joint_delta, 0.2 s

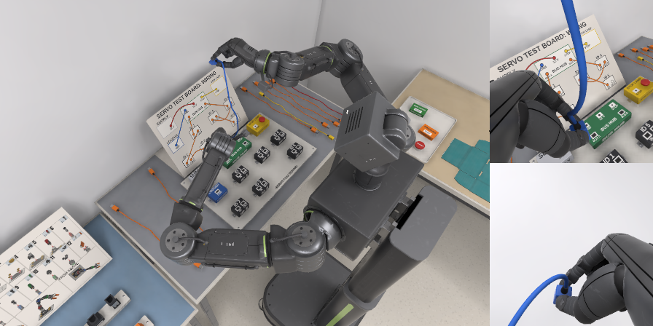R joints 100 31 -66 116 25 -71 82, 549 6 1419, 74 42 -53, 58 0 81, 2, tips 11 28 104, 16 47 106, 6 38 52, -8 36 47, -18 35 43. L joints 78 42 -76 116 62 -61 71, 504 22 1096, -10 -42 -90, -97 24 0, 2, tips 13 -28 104, 13 -48 106, 5 -38 53, -9 -36 47, -18 -35 43. Torso joints 790. Base. Camera -26 519 2067, 38 -40 -84, -75 -67 -2

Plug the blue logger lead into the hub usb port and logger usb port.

R501497501498496500501498t505519493i502481491m500499500r500499500l500500500 L500496500499499500502498t502480492i504520491r500500500l500500500 B500500500
